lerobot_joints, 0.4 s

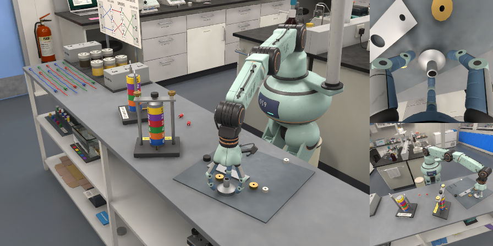R joints -36 79 24 -4 70 -13, 572 426 34, 3 1 -100, 65 76 3, 71, tips 0 -44 146, 38 22 147, -38 22 146. Torso joints 306. Base. Camera 1163 1329 783, -40 -81 -44, -89 45 -2
{"j1.pos": -35.9, "j2.pos": 79.4, "j3.pos": 24.0, "j4.pos": -3.8, "j5.pos": 70.3, "j6.pos": -12.6, "grip.pos": 50, "thumb_x.pos": 0.0, "thumb_y.pos": -43.7, "thumb_z.pos": 146.5, "index_x.pos": 38.1, "index_y.pos": 21.5, "index_z.pos": 146.7, "middle_x.pos": -37.5, "middle_y.pos": 22.0, "middle_z.pos": 146.3, "t1.pos": 305.6, "forward.pos": 0.0, "left.pos": 0.0, "turn_left.pos": 0.0}

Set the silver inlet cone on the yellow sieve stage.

{"j1.pos": -35.8, "j2.pos": 79.9, "j3.pos": 24.9, "j4.pos": -3.5, "j5.pos": 68.4, "j6.pos": -12.7, "grip.pos": 42, "thumb_x.pos": 0.0, "thumb_y.pos": -36.6, "thumb_z.pos": 146.5, "index_x.pos": 31.3, "index_y.pos": 18.3, "index_z.pos": 146.8, "middle_x.pos": -32.4, "middle_y.pos": 18.6, "middle_z.pos": 146.4, "t1.pos": 305.6, "forward.pos": 0.0, "left.pos": 0.0, "turn_left.pos": 0.0}
